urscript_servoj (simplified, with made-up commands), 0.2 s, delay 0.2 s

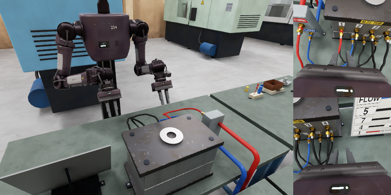R joints 7 19 -33 118 -3 -86 40, 500 -89 1093, 55 0 -84, 0 -100 0, 24. L joints -7 2 3 123 -27 -82 26, 500 212 1093, 55 0 -84, 0 -100 0, 24. Torso joints 934. Base. Camera 1180 -208 1586, -79 35 -51, 40 92 1
right: servoj([0.1272, 0.3259, -0.5775, 2.0569, -0.0533, -1.5038, 0.7034])
right: rq_move(198)
left: servoj([-0.1140, 0.0397, 0.0468, 2.1382, -0.4631, -1.4311, 0.4471])
left: rq_move(199)
set_torso([0.934])
set_base([0.000, 0.000, 0.0000])

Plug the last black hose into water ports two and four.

right: servoj([0.1295, 0.3288, -0.5853, 2.0593, -0.0508, -1.5077, 0.7084])
left: servoj([-0.1182, 0.0370, 0.0494, 2.1426, -0.4644, -1.4325, 0.4452])
set_base([0.000, 0.000, -0.0001])
